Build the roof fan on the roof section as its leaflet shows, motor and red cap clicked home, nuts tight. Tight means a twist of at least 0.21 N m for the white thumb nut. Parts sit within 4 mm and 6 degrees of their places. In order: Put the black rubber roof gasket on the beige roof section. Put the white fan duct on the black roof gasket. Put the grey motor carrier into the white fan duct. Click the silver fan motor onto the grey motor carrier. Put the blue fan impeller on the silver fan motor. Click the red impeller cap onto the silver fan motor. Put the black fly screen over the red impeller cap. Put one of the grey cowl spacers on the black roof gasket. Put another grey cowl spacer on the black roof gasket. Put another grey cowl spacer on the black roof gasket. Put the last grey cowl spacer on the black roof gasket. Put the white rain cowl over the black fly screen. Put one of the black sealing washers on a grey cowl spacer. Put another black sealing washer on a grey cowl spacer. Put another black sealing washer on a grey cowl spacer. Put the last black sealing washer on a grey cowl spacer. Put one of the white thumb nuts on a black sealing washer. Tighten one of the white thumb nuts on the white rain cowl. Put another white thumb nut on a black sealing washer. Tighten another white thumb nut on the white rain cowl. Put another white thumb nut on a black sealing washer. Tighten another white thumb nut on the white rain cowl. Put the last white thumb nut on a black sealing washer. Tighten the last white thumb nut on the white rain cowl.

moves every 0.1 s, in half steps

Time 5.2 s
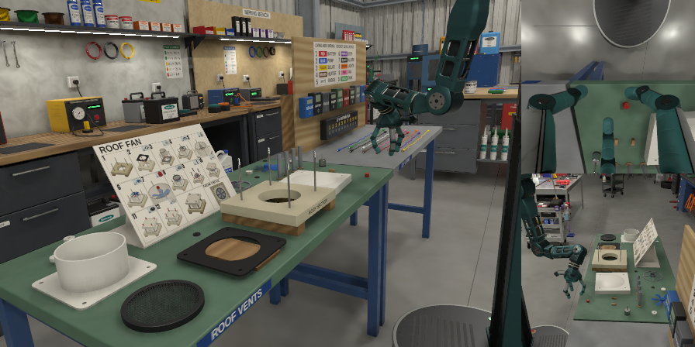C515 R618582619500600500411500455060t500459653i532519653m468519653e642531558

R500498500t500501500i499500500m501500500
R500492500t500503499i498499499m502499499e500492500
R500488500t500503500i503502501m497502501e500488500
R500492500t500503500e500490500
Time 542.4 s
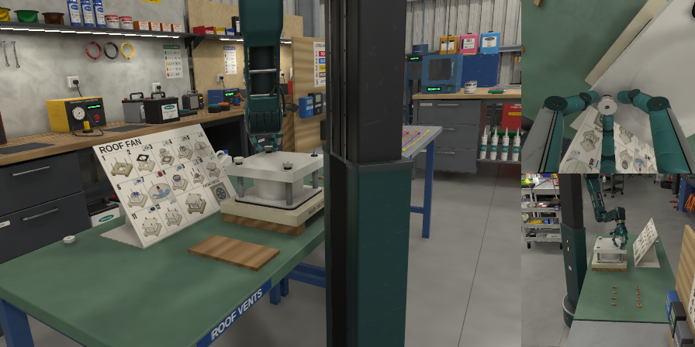C515 R501560556500600499470499405035t500474652i522513652m477514652e499526478

Rt500499500
R500500500500498500500t500499500i501501500
hold
Rt500502500i498499500m503498500
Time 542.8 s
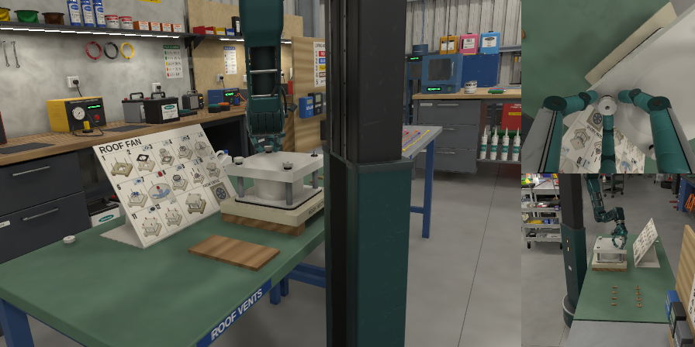C515 R501560556500600500477500403037t500473652i523513652m476514653e499526477

R500500500500496500500t500505500i496498500m505497500
R500500500500500500500
R500500498500536500500t500505500i496498500m505497500
R500500500500574500500t500505500i496498500m501500499
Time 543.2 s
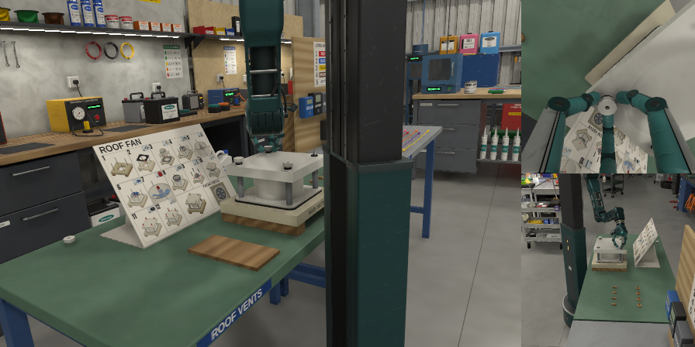C515 R501560556500600500468500405029t500478653i519511652m480512653e498526477

R500500500500590500500t500500499i496498500m500500499
R500500500500594500500t500505498i495497498m508495497
R500500500500594500500t500515493i483490490m522487489
R500500500498594500500t500525487i472484480m533481479
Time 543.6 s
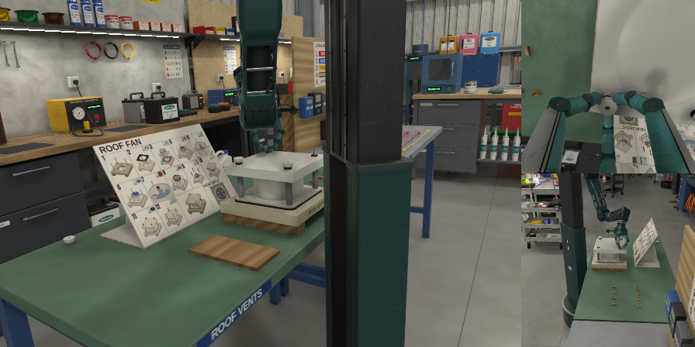C515 R501560556499600500414499448025t500480652i517510652m481511653e495522484

R500498502498594500500t500528484i468482475m536479473
R500498502500588498500t500521489i475486484m528484482
R502498500500558498500t500507497i491495496m510494496
R502498500500518500500t500499500i501500500m499501500
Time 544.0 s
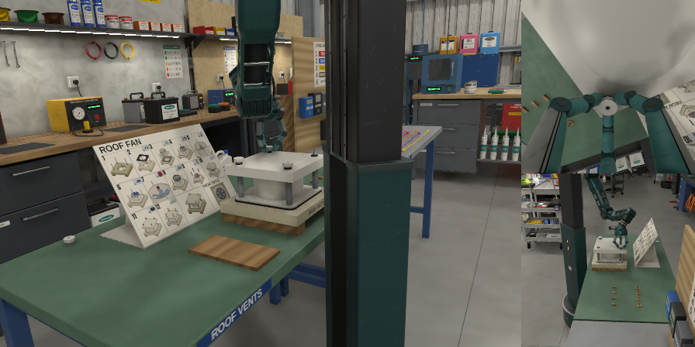C515 R501560556500600500400500506023t500481652i517510652m482511652e493517492

R502498500500468502500t500498500i501501500m498501500
R502500500500426502500t500497500i501501500m498501500
R502500500500408500500t500497500i501501500m498501500
R500500500500404500500t500495500i504502500m496502500
